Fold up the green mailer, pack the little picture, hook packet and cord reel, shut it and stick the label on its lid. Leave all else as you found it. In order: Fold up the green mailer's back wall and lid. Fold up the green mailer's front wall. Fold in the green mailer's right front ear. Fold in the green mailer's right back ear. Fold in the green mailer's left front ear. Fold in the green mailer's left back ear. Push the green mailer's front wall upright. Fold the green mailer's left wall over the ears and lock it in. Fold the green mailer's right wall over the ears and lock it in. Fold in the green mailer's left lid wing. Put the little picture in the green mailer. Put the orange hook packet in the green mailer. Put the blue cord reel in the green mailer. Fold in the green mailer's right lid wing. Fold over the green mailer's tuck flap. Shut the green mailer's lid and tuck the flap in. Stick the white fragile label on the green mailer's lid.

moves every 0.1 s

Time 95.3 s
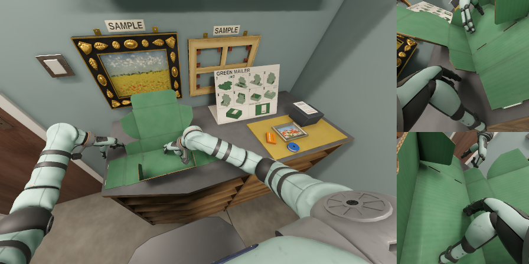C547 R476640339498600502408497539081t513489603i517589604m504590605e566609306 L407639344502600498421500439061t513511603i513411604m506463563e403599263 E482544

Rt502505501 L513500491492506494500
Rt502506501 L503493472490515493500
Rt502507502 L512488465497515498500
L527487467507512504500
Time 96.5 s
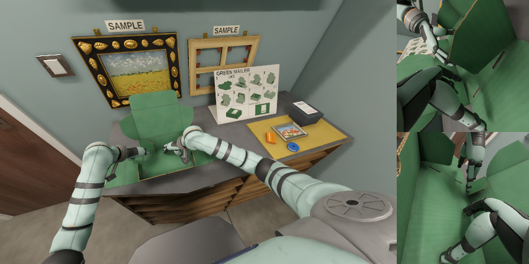C547 R476640339498600502408497539081t513490602i517589604m503590605e565609306 L438637338480588544409500459060t513511603i513412604m506463563e420621244 E482544

L502507511504500502500i500500499
Li500502500
Li500503501
Rm500504500 L498501502i500505502
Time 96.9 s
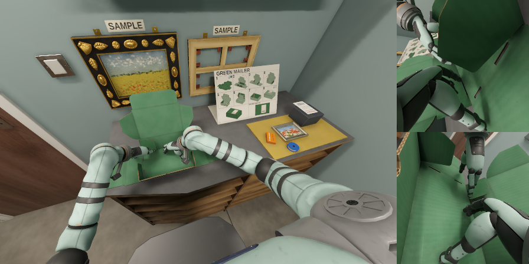C547 R476640339497600502408497539081t513490603i517589604m503590606e566609306 L439638340478585547409500459060t513511603i513413603m506463563e422621244 E482544

Li500506502
Li500507502
Li500506501
Li500505501
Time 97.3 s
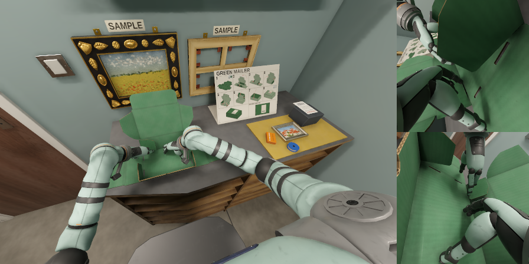C547 R476640339498600502408497539081t513490603i517589604m503590605e565609306 L439638340478586547409500459057t513511603i513419605m506463563e422621244 E482544

Rt503504501
Rm500503501 L496498497498500499500i500502501
L490490484495500498500
L480485475491500496500
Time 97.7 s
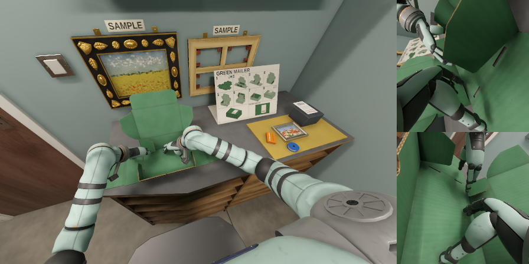C547 R476640339498600502408497539081t513490603i517589604m504590605e565609306 L437636337479587544409499459055t513511603i513422606m506463563e419621243 E482544

L465487476486500493500e470489497
L461491483485500493500i500494499e470485502
L476496492490500496500i500490498
L492499499i500490497
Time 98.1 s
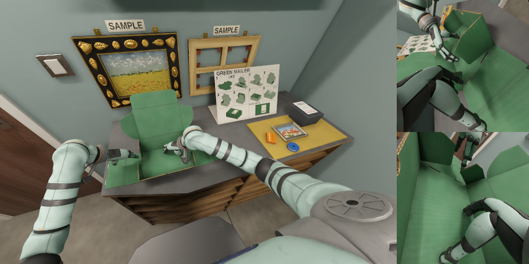C547 R476640339498600502408497539081t513489603i517589604m503590605e566609306 L426632328487595529409500459058t513511603i513418606m506463563e409617242 E482544

Rm500503501
L499500502i500497499
hold
hold
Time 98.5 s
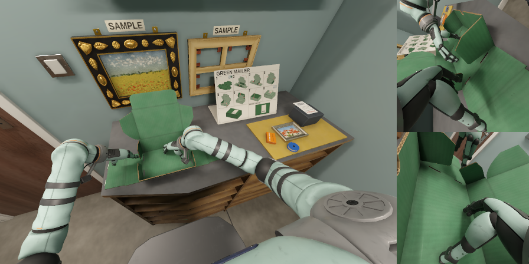C547 R476640339498600502408497539081t513490603i517589604m503590605e566609306 L425632328487595528409499459060t513511603i513413604m506463563e408616242 E482544

L498501503
L496502504
L496502504
hold
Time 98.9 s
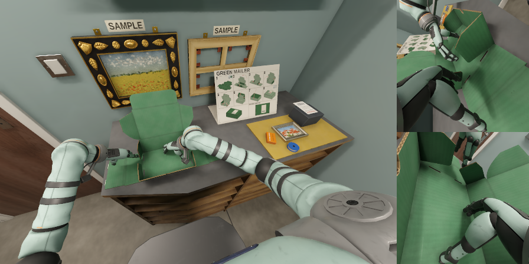C547 R476640339498600502408497539081t513490603i517589604m503590605e566609306 L425633328487595528409500459061t513511603i513411604m506463563e408616243 E482544

Rm500502501
L499501502
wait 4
Rt502505500
hold
Rt502505501
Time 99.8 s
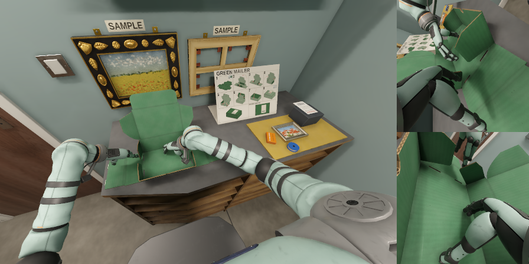C547 R476640339498600502408497539081t513489602i517589604m503590605e566609306 L425633329487595528409499459061t513511603i513411604m506463563e409616243 E482544

hold
Rm500501502
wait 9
Rm500501502
hold
hold
L489505478497500496500t500494501i500502500
Rm500501501 L483509454494500492500t500490499i499507501
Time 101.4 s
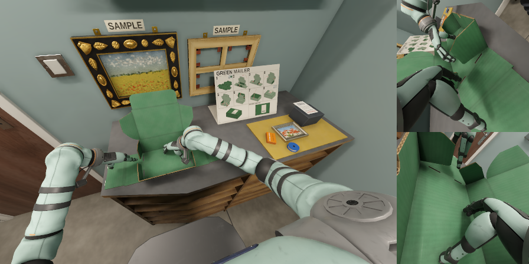C547 R476640339497600502408497539081t513489602i517589604m504590606e565609306 L422634321490596525409502459057t513508604i513413604m506463563e407617239 E482544

L494506444493499491500t500486494i500511496e489506452
L511500444492499491500t500486488i500515489e494505454
L522497447491500491500t500489488i500513487e496502457
L530497455491500491500t500494495i500507495e500501465
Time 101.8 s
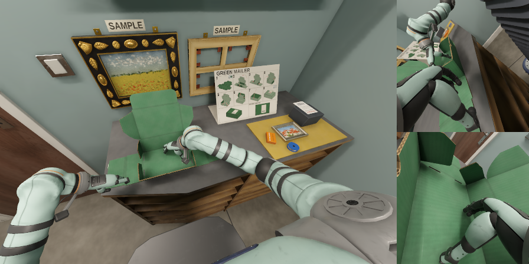C547 R476640339498600502408497539081t512489602i517589604m503590605e566609306 L429634297502599515410509457032t513491593i513430594m506463563e404619219 E482544

L541498481491500490500t501490497i501509499m500500498e507504491
L548498509492500491500t500498498i500502498m499500500e512507520
L529494525495501494500t500495499i501506497m500500499e506502532
Rt503505501m501500502 L504491529t500489499i501511495m500500497e497495531
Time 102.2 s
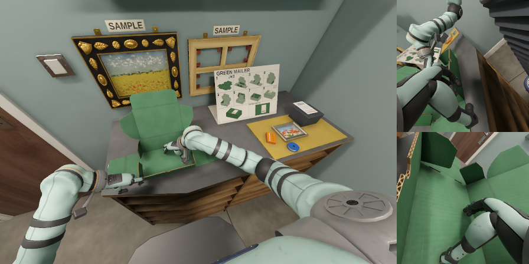C547 R476640339498600502408497539081t512489602i517589604m503590605e566609306 L443632300512599507411514456023t513486591i514436592m506465559e407620223 E482544

L496493525499500499500t500501499i500498499m500499502e496494524
L497496517t500505499e498496516
Rt503505501m501500501 L498498509t500508499
Rm502500501 L498500505m500498503
